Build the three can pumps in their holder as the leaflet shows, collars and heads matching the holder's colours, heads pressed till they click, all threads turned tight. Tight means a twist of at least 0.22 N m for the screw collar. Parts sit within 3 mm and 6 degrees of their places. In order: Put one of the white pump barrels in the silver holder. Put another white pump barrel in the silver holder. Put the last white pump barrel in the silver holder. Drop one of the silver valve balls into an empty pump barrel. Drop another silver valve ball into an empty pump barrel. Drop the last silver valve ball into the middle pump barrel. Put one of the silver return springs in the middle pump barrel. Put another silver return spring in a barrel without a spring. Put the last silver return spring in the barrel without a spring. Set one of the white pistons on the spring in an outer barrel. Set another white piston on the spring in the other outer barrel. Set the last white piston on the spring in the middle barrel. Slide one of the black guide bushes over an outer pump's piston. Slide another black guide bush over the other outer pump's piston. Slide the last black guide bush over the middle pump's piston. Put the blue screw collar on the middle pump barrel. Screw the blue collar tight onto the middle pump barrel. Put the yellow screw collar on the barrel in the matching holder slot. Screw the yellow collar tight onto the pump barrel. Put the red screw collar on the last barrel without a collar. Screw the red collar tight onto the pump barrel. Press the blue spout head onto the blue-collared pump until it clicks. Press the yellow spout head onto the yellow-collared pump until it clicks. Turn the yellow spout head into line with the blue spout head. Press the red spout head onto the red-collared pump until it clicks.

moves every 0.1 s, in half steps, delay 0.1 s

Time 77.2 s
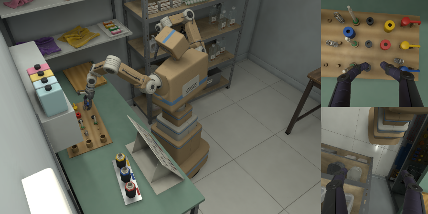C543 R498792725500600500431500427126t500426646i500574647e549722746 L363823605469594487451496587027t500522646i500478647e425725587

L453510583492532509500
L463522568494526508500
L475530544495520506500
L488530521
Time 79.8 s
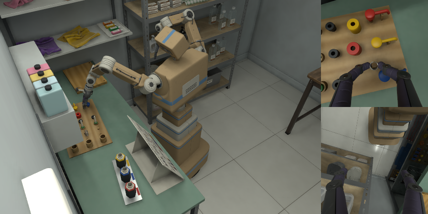C543 R498792725500600500431500427126t500426646i500574647e549722746 L352836622461591489473500596015t500515646i500483646e415735602

L537452419502470494500
L542474403502464494500
R503498500 L543484399501462496500
L546486398500462497500
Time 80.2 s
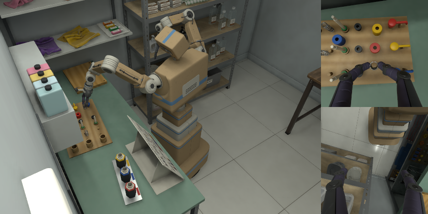C543 R498792725500600500431500427126t500426646i500574647e549722745 L359824607466593484454499589015t500515646i500483646e421728591

L546486398500460497500
L546486398498462496500
L546486398498462496500
L547486397498460499500
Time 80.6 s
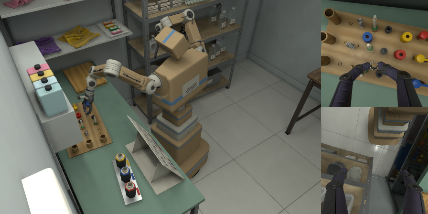C543 R498792725500600500431500427126t500426646i500574647e549722746 L368821586473593477432499574015t500515646i500483646e427726578

L548486400497462500500
L551486402497462500500
L552484401498462499500
L552484403498462499500
